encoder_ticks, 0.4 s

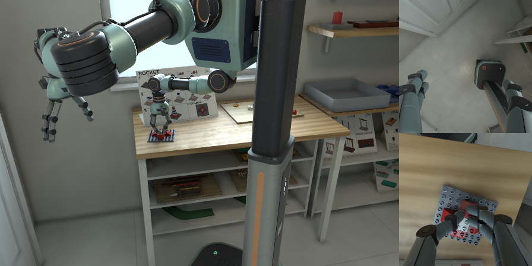R joints 13 -4 73 -4 -86 -49, 484 -202 50, 0 0 -100, 63 77 0, 4, tips 0 -11 145, 12 10 146, -12 10 147. L joints -8 79 126 77 -90 125, 368 396 335, 0 0 -100, 0 -100 0, 126, tips 0 75 145, 12 -74 147, -12 -74 147. Torso joints 853. Base. Camera -362 973 717, 43 -79 -43, -88 -47 -1
2194,1997,2878,2001,1069,1485,4,0,-11,145,12,10,146,-12,10,147,1958,2950,3480,2921,1027,3472,126,0,75,145,12,-74,147,-12,-74,147,853,0,0,2048

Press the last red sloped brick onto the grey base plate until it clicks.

2204,2000,2837,2004,1101,1487,4,0,-12,145,12,10,147,-12,10,147,1975,2918,3477,2905,994,3465,126,0,75,145,12,-74,147,-12,-74,147,853,0,0,2048
